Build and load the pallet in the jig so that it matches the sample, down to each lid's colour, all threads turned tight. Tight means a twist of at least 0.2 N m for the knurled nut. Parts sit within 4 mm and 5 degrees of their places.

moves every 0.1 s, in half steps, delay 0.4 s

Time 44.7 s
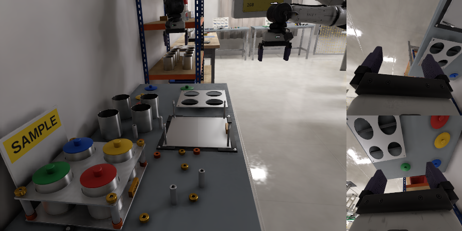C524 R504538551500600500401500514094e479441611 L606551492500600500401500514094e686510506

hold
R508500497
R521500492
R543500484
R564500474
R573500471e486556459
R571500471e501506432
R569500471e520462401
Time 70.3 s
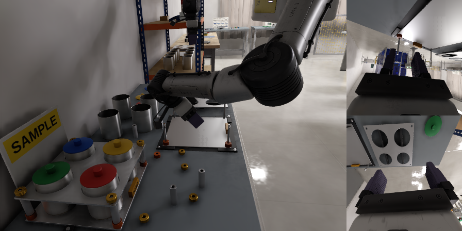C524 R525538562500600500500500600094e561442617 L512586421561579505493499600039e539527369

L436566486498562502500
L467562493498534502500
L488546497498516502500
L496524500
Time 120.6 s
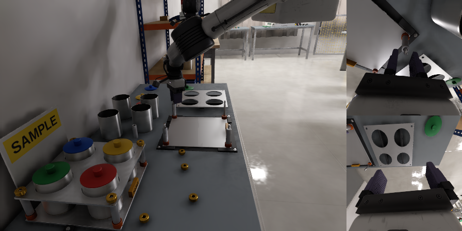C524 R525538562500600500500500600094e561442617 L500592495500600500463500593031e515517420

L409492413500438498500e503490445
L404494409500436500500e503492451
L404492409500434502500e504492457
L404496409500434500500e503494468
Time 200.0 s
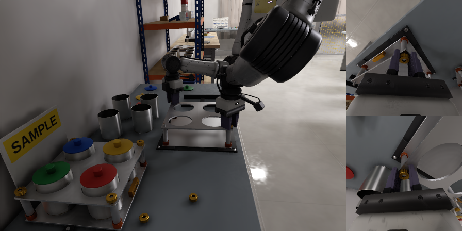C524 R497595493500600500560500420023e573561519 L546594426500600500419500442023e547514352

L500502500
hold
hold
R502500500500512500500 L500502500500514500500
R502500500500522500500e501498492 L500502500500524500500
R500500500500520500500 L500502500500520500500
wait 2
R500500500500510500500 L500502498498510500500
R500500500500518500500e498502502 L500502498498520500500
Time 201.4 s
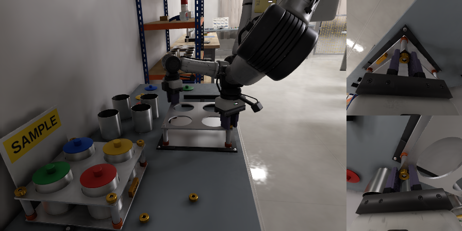C524 R497595493500600500549500413023e574561517 L546594426500600500412500453023e545513352

R500500500500500500510
hold
hold
hold
hold
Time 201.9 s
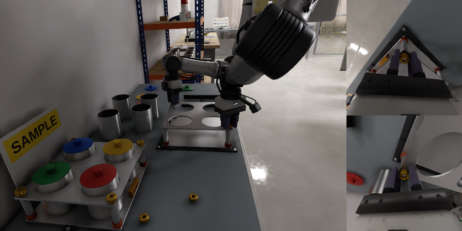C524 R497595493500600500543500410023e574561518 L546594426500600500409500459023e544513353

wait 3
R500500498500492500500
R500498498500450500500e487502535
R500498500500406500500
R500500502500382500500
R500500498500376498500e463494576
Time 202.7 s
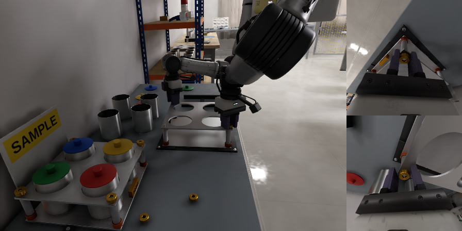C524 R497595493500600500543500410033e574561518 L546594426500600500409500459023e544513353

R500500498500376498500
R498500500500378500500
R500500500498376500500e458480566
R500500500498384498467
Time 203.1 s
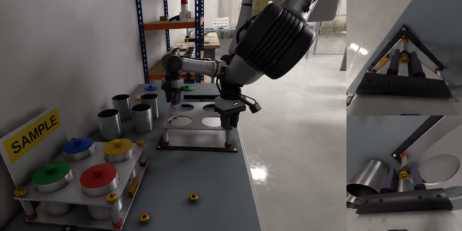C524 R497594493500600500584501445033e570562527 L546594426500600500409500459023e544513353

R500500502500426498500
hold
hold
hold
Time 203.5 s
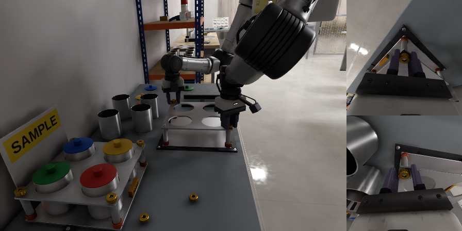C524 R497594493499600500591500541033e559557545 L546594426500600500409500460023e544512353

R500500498500500500500
hold
hold
hold
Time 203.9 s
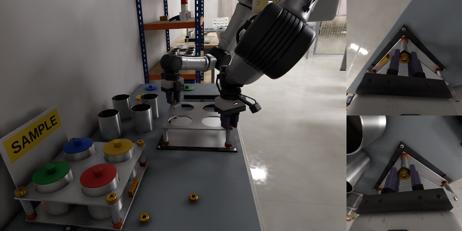C524 R497594493500600500580500560024e558557546 L546594426500600500409500460023e544513353

R500500498500512500500
R500500498500524500500
R500500498500530500500
R500500500500528500500
R498500500500522500500
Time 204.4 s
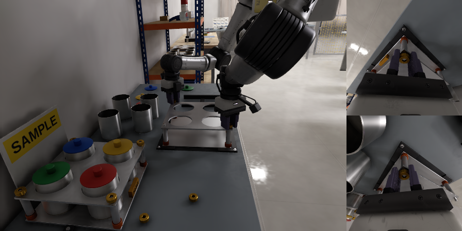C524 R497594493500600500580500559023e559557546 L546594426500600500409500460023e544512353

R500500500500514500500
R500500500500510500500
R500500498500510500500
R500500500500500500500 L500500500
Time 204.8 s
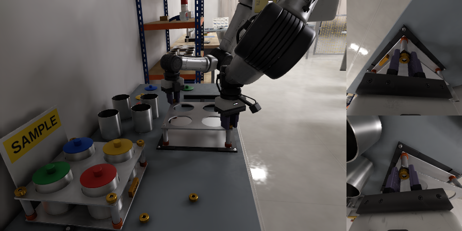C524 R497594493500600500590500545023e560558544 L546594426500600500409500460023e544513353

hold
hold
hold
hold
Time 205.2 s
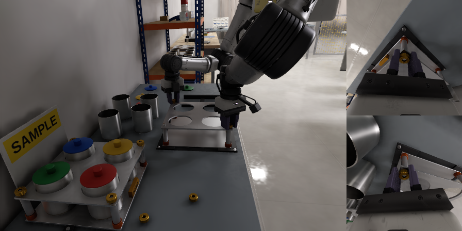C524 R497594493500600500593500537023e561558542 L546594426500600500409500460023e544513353

L500500500500512500500
L500500500500522500500
L500500500500528500500
L500500500500528500500
L500500500500528500500
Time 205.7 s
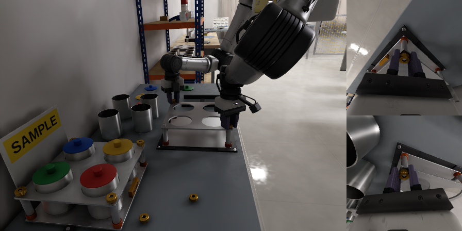C524 R497594493500600500593500538023e561558543 L546594426500600500408500460023e544512353

L500500500500528500500
L500500500500528500500
L500500500500528500500
L500500500500530500500
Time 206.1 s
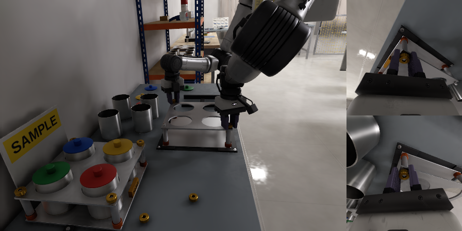C524 R497594493500600500593500538023e561558543 L546594426500600500403500476023e542511353

L500500498500528500500e467474515
L500500500500522500500e462472520
L500500500500516500500e468478521
L500500500500512500500e477484514
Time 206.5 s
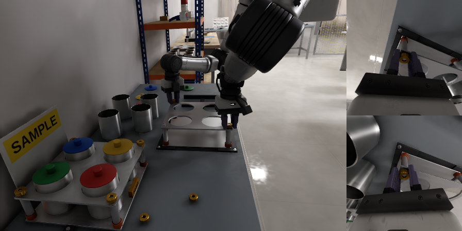C524 R497594493500600500592500538023e561558543 L546594427500600500400500495023e540510354

L500500500500510500500e479484514
L500500500500510500500e481486514
L500500500500508500500e481486514
L500500500500506500500
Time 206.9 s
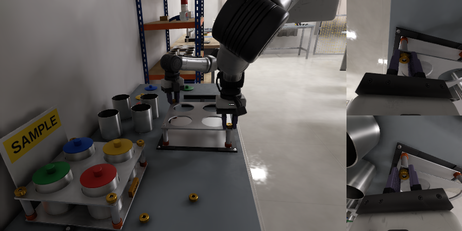C524 R497594493500600500592500538023e561558543 L546594426500600500401500512023e533504358

hold
hold
L500500500500500500510
L500500500500500500509
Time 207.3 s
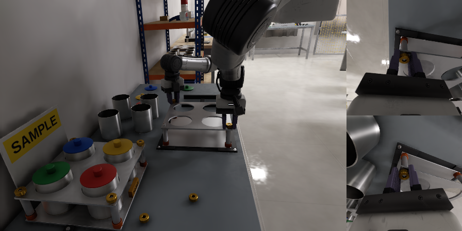C524 R497594493500600500592500538023e561558543 L546594426500600500401500517023e530502360

hold
hold
hold
hold
hold
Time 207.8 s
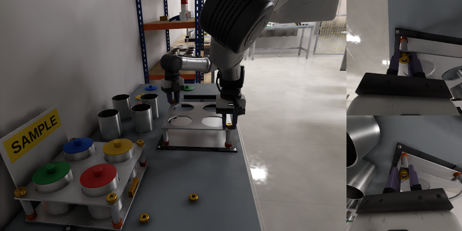C524 R497594493500600500592500538023e561558543 L546594426500600500402500518023e530502361

hold
L500500500500490500500
L500500500500478500500
L500500500500472500500
L500500500500472500500
L500500500500502500500
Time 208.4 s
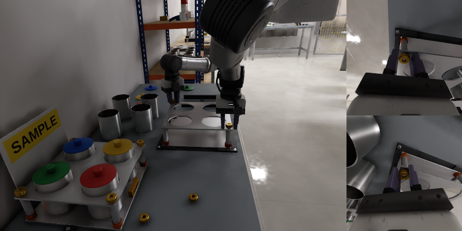C524 R497594493500600500592500538023e561558543 L546594426500600500402500518032e530502361

hold
hold
hold
hold
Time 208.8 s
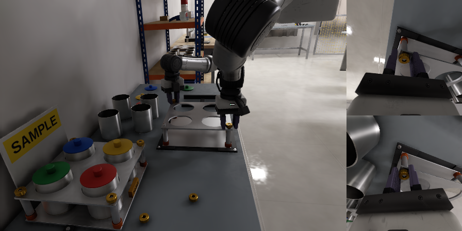C524 R497594493500600500592500538023e561558543 L547594426500600500400500500032e532504359

L500500500500490500500
L500500500500478500500
L500500500500472500500
L500500500500472500500
L500500500500472500500
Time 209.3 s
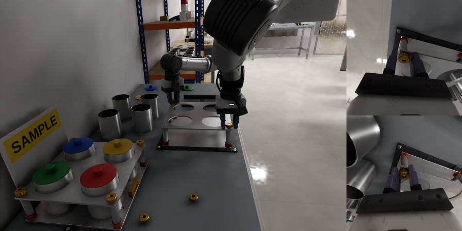C524 R497594493500600500592500538023e561558543 L546594427500600500400500507032e531503360

L500500500500472500500
L500500500500472500500
L500500500500472500500
L500500500500474500500
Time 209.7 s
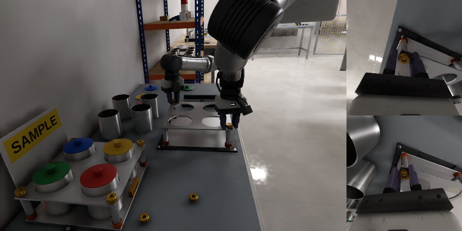C524 R497594493500600500592500538023e561558543 L546594426500600500401500487032e534505358

L500500500500476500500
L500500500500484500500
hold
hold
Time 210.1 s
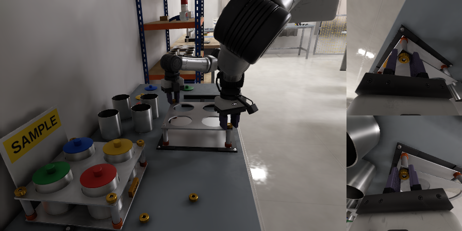C524 R497594493500600500592500538023e561558543 L546594426500600500405500469032e536506357

hold
R500500500500512500500
R500500500500522500500
R500500500500528500500
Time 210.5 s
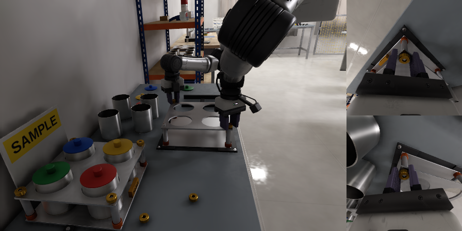C524 R497594493500600500592500538023e561558543 L546594426500600500409500458032e537508356

R500500500500528500500
R500500500500522500500
R500500500500516500500
R500500500500512500500
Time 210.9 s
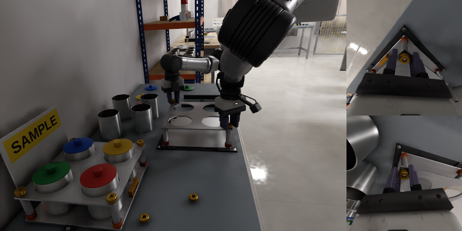C524 R497594493500600500596500530023e562559542 L546594426500600500409500459032e537508356

R500500500500510500500
R500500500500510500500
R500500500500512500500
R500500500500518500500
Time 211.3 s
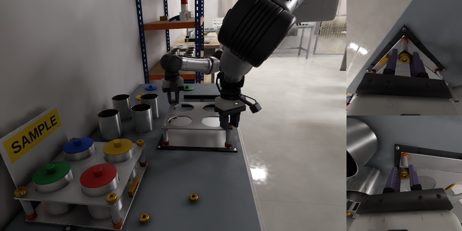C524 R497594493500600500599500516023e563560539 L546594426500600500409500459032e537507356

R500500500500524500500
R500500500500528500500
R500500500500528500500
R500500500500528500500
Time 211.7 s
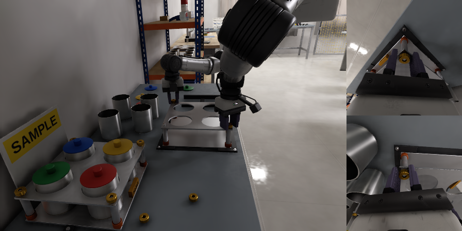C524 R497594493500600500600500508023e564560538 L546594426500600500409500459032e537507356

R500500500500526500500
R500500500500518500500e502500496
hold
hold
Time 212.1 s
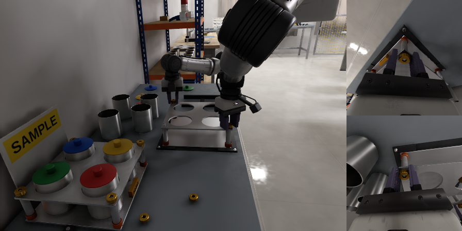C524 R497594493500600500599500487023e567561534 L546594427500600500409500459032e537508356

hold
L500500500500454500500
L500500500500410500500
L502500500500390500500
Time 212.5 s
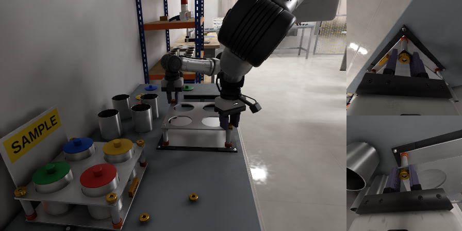C524 R497594493500600500598500480023e567561534 L546594426500600500409500459032e537507356

L500500500500390500500
L500500500500388500500
L500500500500396500500
L500500500500434502500
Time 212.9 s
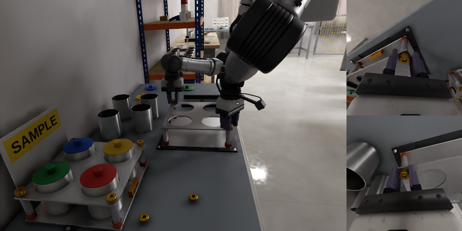C524 R497594493500600500598500479023e567561534 L546594426500600500440500420032e543512353

L500500500500474502500
L498500500500496500500
L498500502
hold
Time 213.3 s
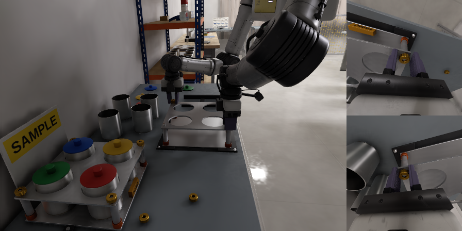C524 R497594493500600500598500479023e567561534 L546594426500600500504500400032e551517351

L500500500500500500500
hold
hold
hold
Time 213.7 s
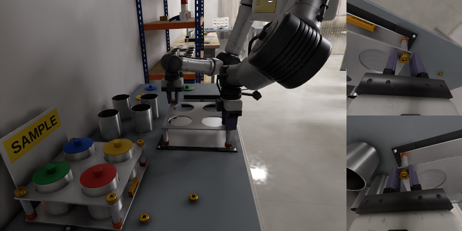C524 R497594493500600500598500479023e567561534 L546594426500600500506500400032e551517351

hold
R500500500500538500500
R500500500500578500500
R500500498500598500500
R500500498500592500500e523500445
R500500500500560500500 L500500500
hold
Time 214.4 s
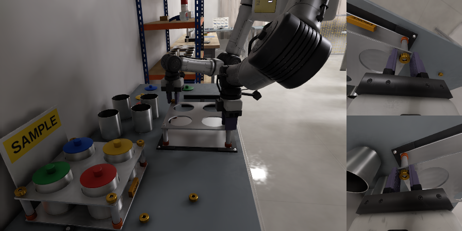C524 R497594494500600499593500463024e568561532 L546594427500600500506500400032e551517351

hold
hold
L500492500500492500500
L502486500500484500500
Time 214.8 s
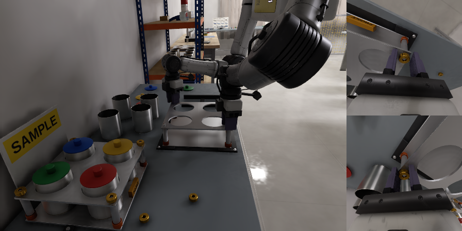C524 R497595493500600499562499422023e572561522 L546594426500600500506500400032e551517351

L502482500500478500500
L502484500500480500485
L500490500500488500500
hold
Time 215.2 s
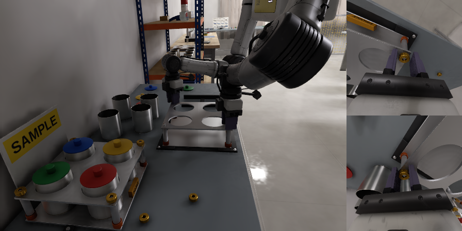C524 R497595493500600499562500421023e573561521 L546593426500600500510500400032e551517351

L502500502
hold
hold
L500500500500502500500
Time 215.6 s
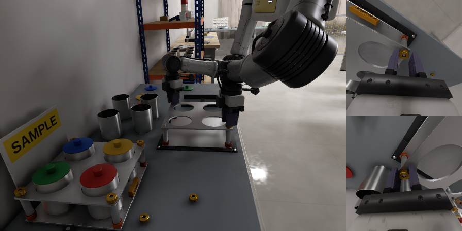C524 R497595493500600499562500421023e573561521 L546590426500600500521500402023e552516349

L500502500500516500500
L500506500500528500500
L500508500500524500500
L500506500
L500506500
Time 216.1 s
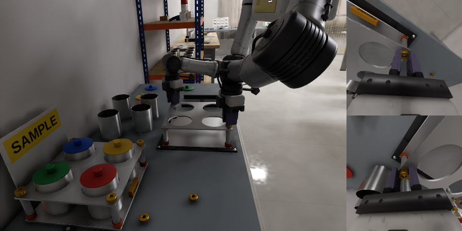C524 R497595493500600499562500421023e573561521 L547590426500600500519500402017e552516350

L500510500
hold
hold
L500514500
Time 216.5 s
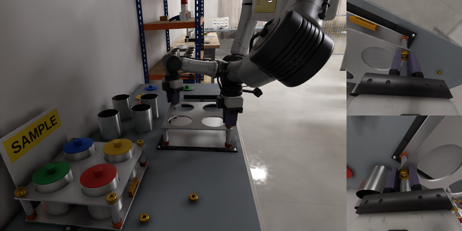C524 R497595493500600499562500421023e573561521 L547591426500600500506500400017e551516350

L500516500
L500520500
L500522500500502500500
L500524500500514500500
L500524500500528500500
L500524500500534500500
L500524500500534500500
L498524500500522500500
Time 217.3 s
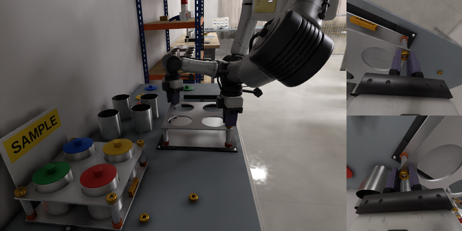C524 R497595493500600499562500421023e573561522 L547591426500600500505500400017e551516350

L498524500500510500500
hold
hold
L498524500500510500500
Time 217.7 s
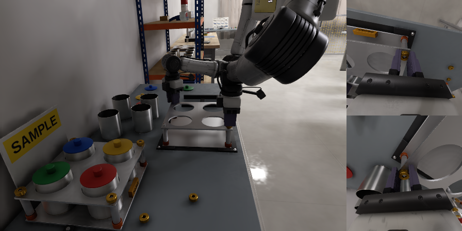C524 R497595493500600499562500421023e573561521 L547591426500600500481500402018e548514351

L498524500500522500500
L498524500500528500500
L500524500500528500500
L500524500500522500500
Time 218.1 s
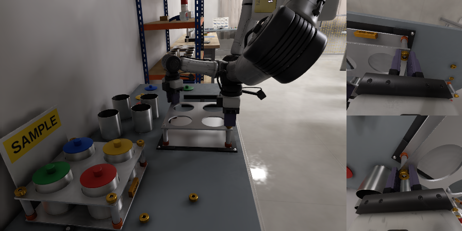C524 R497595493500600499562500421023e573561522 L547591426500600500480500402018e548514351

L500524500500514500500
L500524500500510500500
L500524500500510500500
L500524500500510500500
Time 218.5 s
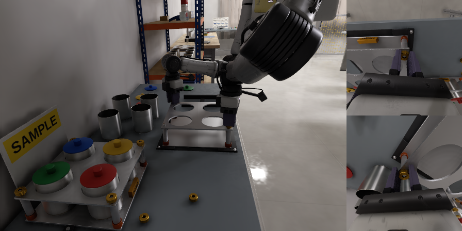C524 R497595493500600499562500421023e573561522 L547591426500600500461500408017e546513352

R500500502 L500500502500496500500
hold
hold
hold
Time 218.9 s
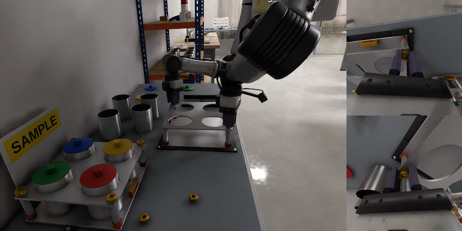C524 R497595493500600499562500421023e573561521 L547591426500600500455500410017e546512352

hold
hold
L500502500
L500506500
L500512500
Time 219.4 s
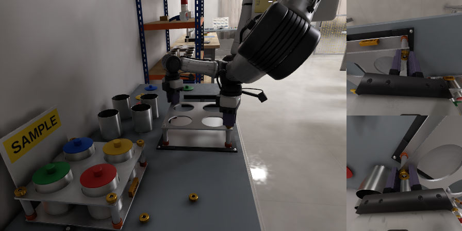C524 R497595493500600499562500421023e573561521 L547591427500600500458500409017e546513352

L500518500
L500524500
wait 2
L500524500502514500500
L500524500502526500500
L500524500500520500500
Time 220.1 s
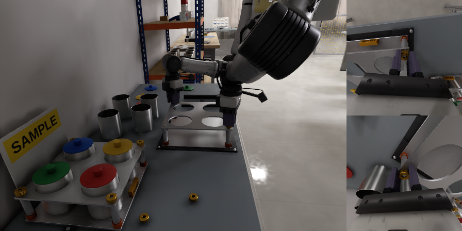C524 R497595493500600499562500421023e573561522 L547591427500600500458500409017e546513352

L500524500500508500500
hold
hold
L498524500502514500500
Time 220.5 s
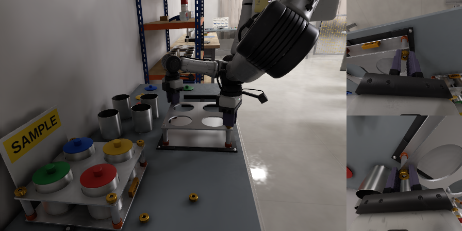C524 R497595493500600499562500421023e573561522 L547591426500600500448500414017e545512352

L498524500502526500500
L498524500500522500500
hold
hold
L498524500502514500500
